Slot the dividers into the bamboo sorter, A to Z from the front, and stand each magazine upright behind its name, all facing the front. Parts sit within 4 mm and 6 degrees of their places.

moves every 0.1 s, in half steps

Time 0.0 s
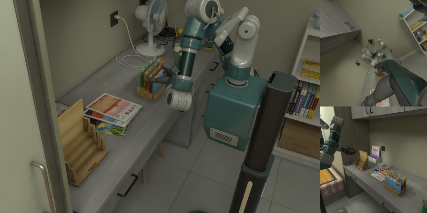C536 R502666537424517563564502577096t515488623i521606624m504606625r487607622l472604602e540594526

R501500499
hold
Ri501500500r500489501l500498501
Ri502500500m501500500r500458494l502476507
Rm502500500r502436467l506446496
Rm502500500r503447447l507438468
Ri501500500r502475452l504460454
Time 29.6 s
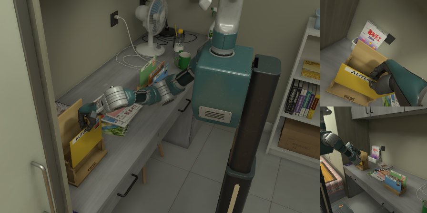C536 R437709500486599504414485549000t514540624i524553626m506555625r490542557l478541552e512695547

R501508499
R501514499
R501512499
hold
hold
hold
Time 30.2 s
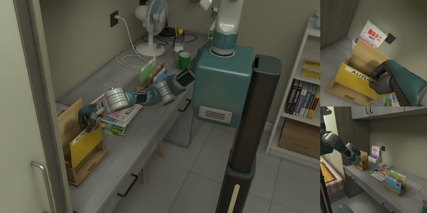C536 R437711500485599504414485549000t514540624i524553626m506555625r490542557l478541552e513696548

hold
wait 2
R503496497
R503488497
hold
R500492497
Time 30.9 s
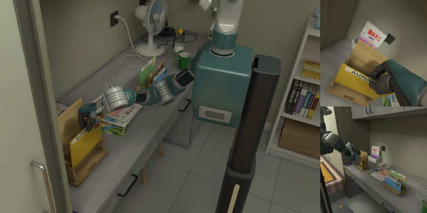C536 R437709500486599504414485549000t514540624i524553626m506555625r490542557l478541552e513696547

hold
R501498499
R501508499e499496507
R501514499e501498507
R501512499
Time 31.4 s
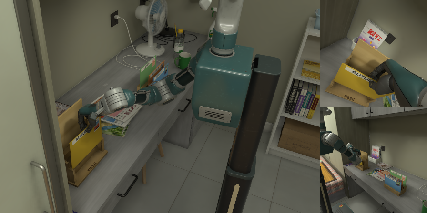C536 R437711500486599504414485549000t514540624i524553626m506555625r490542557l478541552e512695548

hold
R503504497501500499500
hold
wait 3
R501498499
R501494499
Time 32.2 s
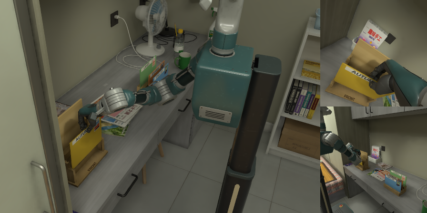C536 R437711500486599505414485548000t514540624i524553626m506555625r490542557l478541552e512695548

R501490499501498499500
R503488497
R503486497
R501486499
hold
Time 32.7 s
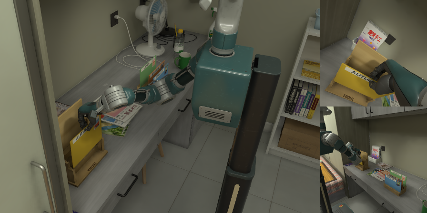C536 R437708500487599505413486548000t514540624i524553626m506555625r490542557l478541552e511694548

hold
hold
hold
hold
hold
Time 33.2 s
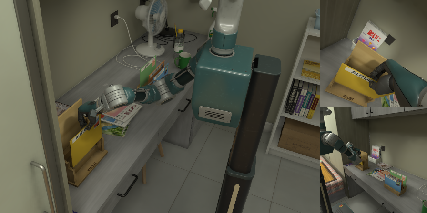C536 R437708500487599505413486548000t514540624i524553626m506555625r490542557l478541552e511694548

hold
R500506497
R500512497
R501516499
R501514499
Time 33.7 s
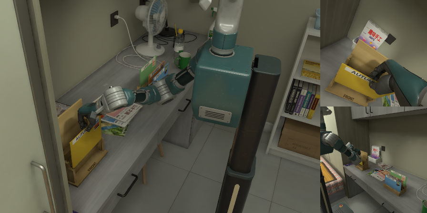C536 R437710500487599505413486548000t514540624i524553626m506555625r490542557l478541552e512695548

R501510499
hold
R503500497
hold
hold
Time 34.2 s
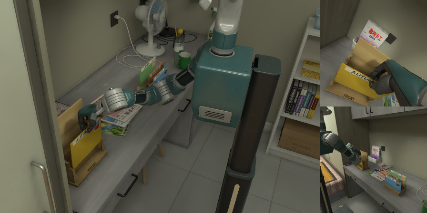C536 R437711500487599505413486548000t514540624i524553626m506555625r490542557l478541552e513695548

hold
hold
R500520497
R499540499t501506498m500496498
R500558500500500497500
R497560500
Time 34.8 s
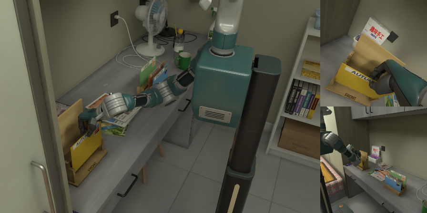C536 R437718500487599505413486548000t514540624i524553626m506555625r490542557l478541552e515697548

R499558499499500499500e514510503
R499550499499500499500e510506504
R500530500
R501512499
hold
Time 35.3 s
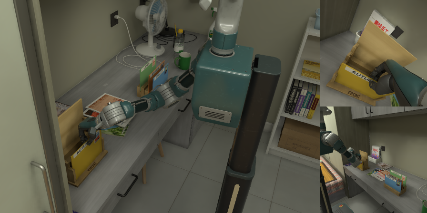C536 R436728500489599504413488548000t514540624i524553626m506555625r490542557l478541552e518699548

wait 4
Rt500503499i499498499m500498499
Rt500499500i500499500m500499500
Ri500501500m500501500
Rt500498500i500502500m500502500
Rt500498500i500503500m500503500
Rt500497500i500504500m500503500
Rt500497500i500506500m500503500r500499502l500499501
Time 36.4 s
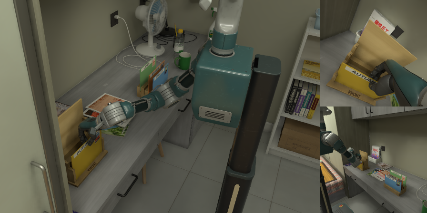C536 R436728500489599504413488548005t514537624i524556626m506558625r490542557l478541552e518699548

Rt501497500r500499504l500499504
Rl500499503
Rm500501500
R501486499i499500500r500500502l500500502
R501466499
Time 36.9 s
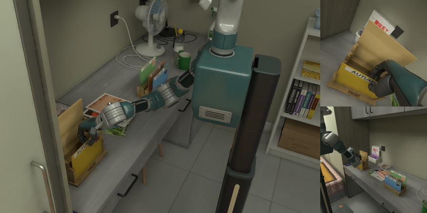C536 R436728500489599504413488548012t515534624i524561626m506560625r490541561l478540555e517699548

R504440504r500500502
R510422515r499500502l500500502
R522410538m500501501
R536410563r500500502e502478558
R548412583501498501500t500499500m500501500l501500501e514474575
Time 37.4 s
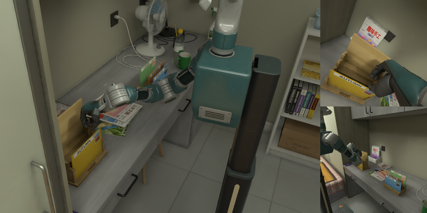C536 R440709508489599504413488548012t515534624i523561626m506561626r490541564l478540558e516695554

R551414591e522472580
R552418593503498500500r500499501
R552422596503498500500l500499501
R554428600503496500500
R555436604
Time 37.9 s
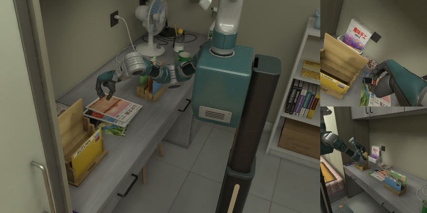C536 R453689532487599505412486546013t515533624i523561626m506561625r490540566l478539559e524688574

R555444607501498501500e573462585
R555450610501498501500
R555456612503498503500
R557464614
R557470617503498503500
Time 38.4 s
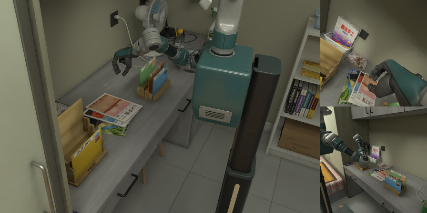C536 R467677561486599506411485544013t515533624i523561626m506561625r490540566l478539560e547678594

R558474618
R555476612503498503500
R549482604501500504500
R545488597503500506500e602498482
R549500604503500506500e583548455
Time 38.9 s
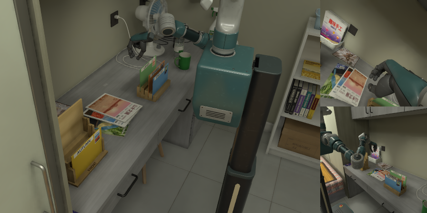C536 R480672589483598507411482542013t515533624i523561626m506561625r490540566l478539560e580665601

R555512615504500507500
R561528621506500508500
R562538617507500510500
R558552610507500510500
R555564604509500511500
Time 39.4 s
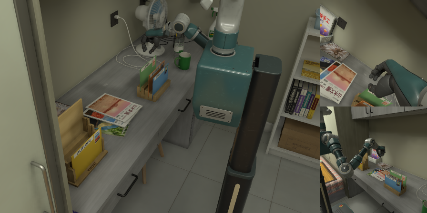C536 R493680618476597510412474540013t515533624i523561626m506561625r490540566l478539560e595681585

R551576597510500513500
R549584590509500514500
R546592584509500514500
R543598579509500514500
R541598576509500514500
